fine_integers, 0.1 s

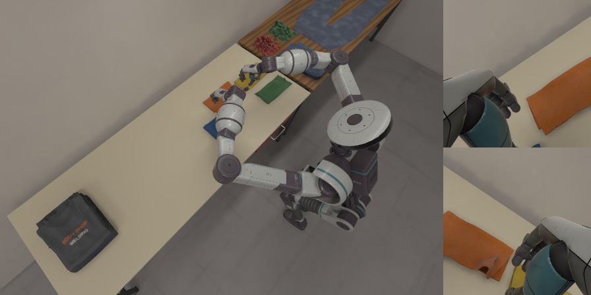R 852 -145 972, 3 1 -100, 100 0 3, 38, tips 21 29 153, 30 87 155, 6 87 155. L 851 112 968, 3 1 -100, -100 0 -3, 67, tips 21 -15 153, 30 -102 155, 6 -101 155. Base. Camera 268 780 2178, 27 -33 -90, -73 -68 2
85224,-14476,97202,22110,22101,370,3807,2078,2856,15303,2986,8690,15462,570,8715,15451,85066,11154,96813,-22054,22033,-202,6654,2130,-1468,15339,2970,-10189,15476,603,-10136,15452,0,0,0

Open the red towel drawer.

85048,-14435,97305,22094,22082,404,3843,2092,2832,15306,2981,8668,15461,574,8696,15448,84926,11172,96934,-22039,22014,-239,6647,2147,-1430,15341,2975,-10168,15475,600,-10113,15448,-4575,-517,9
